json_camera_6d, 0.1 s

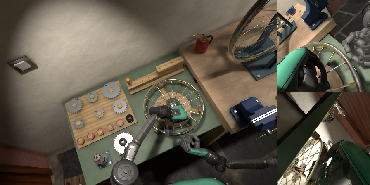R 249 217 1086, -33 -92 23, -94 33 -3, 6, tips 17 32 106, 18 62 108, 7 44 74, -10 40 66, -21 39 59. L 221 154 1112, 15 41 90, -96 26 4, 0, tips 18 -38 106, 19 -51 108, 6 -44 65, -10 -43 57, -21 -41 52. Base. Camera 1181, -11 -39 -91
{"right": {"position": [0.249, 0.217, 1.086], "rotation": [0.050, 0.229, 0.972, -0.943, 0.331, -0.029], "gripper": 0.006, "thumb": [0.017, 0.032, 0.106], "index": [0.018, 0.062, 0.108], "middle": [0.007, 0.044, 0.074], "ring": [-0.010, 0.040, 0.066], "little": [-0.021, 0.039, 0.059]}, "left": {"position": [0.221, 0.154, 1.112], "rotation": [0.216, 0.872, -0.439, -0.965, 0.259, 0.041], "gripper": 0.000, "thumb": [0.018, -0.038, 0.106], "index": [0.019, -0.051, 0.108], "middle": [0.006, -0.044, 0.065], "ring": [-0.010, -0.043, 0.057], "little": [-0.021, -0.041, 0.052]}, "base": [0.000, 0.000, 0.000]}

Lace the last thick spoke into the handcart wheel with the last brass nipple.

{"right": {"position": [0.251, 0.214, 1.087], "rotation": [0.047, 0.211, 0.976, -0.946, 0.324, -0.024], "gripper": 0.006, "thumb": [0.018, 0.032, 0.106], "index": [0.018, 0.062, 0.108], "middle": [0.007, 0.044, 0.074], "ring": [-0.010, 0.040, 0.066], "little": [-0.021, 0.039, 0.059]}, "left": {"position": [0.221, 0.154, 1.112], "rotation": [0.216, 0.873, -0.438, -0.965, 0.259, 0.041], "gripper": 0.000, "thumb": [0.018, -0.042, 0.105], "index": [0.020, -0.047, 0.106], "middle": [0.006, -0.044, 0.065], "ring": [-0.010, -0.043, 0.057], "little": [-0.021, -0.041, 0.052]}, "base": [0.000, 0.000, 0.000]}
